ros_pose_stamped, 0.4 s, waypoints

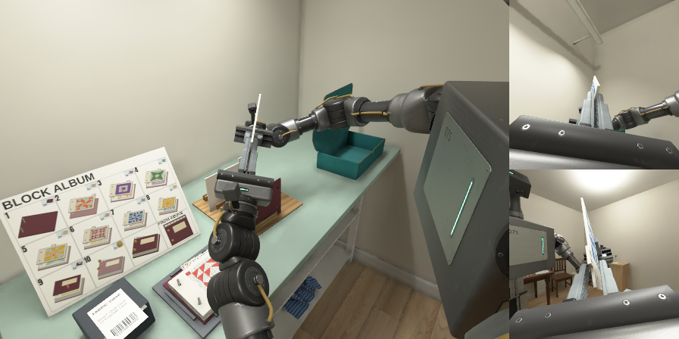R 533 -184 319, -30 91 28, 95 25 21, 20. L 488 -48 370, 8 -79 61, -95 -25 -21, 3. Base. Camera 299 459 620, 30 -82 -50, -95 -32 -5
right_pose: {position: {x: 0.5334, y: -0.1845, z: 0.3189}, orientation: {x: -0.295, y: -0.522, z: -0.539, w: 0.592}}
right_gripper: {position: 0.0204}
left_pose: {position: {x: 0.4883, y: -0.0484, z: 0.3704}, orientation: {x: 0.286, y: -0.339, z: 0.737, w: 0.510}}
left_gripper: {position: 0.0033}
base: {forward: 0.0000, left: 0.0000, turn_left: 0.000}

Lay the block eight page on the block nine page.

right_pose: {position: {x: 0.5382, y: -0.1971, z: 0.3145}, orientation: {x: -0.295, y: -0.520, z: -0.537, w: 0.595}}
right_gripper: {position: 0.0217}
left_pose: {position: {x: 0.4877, y: -0.0481, z: 0.3706}, orientation: {x: 0.282, y: -0.341, z: 0.737, w: 0.512}}
left_gripper: {position: 0.0003}
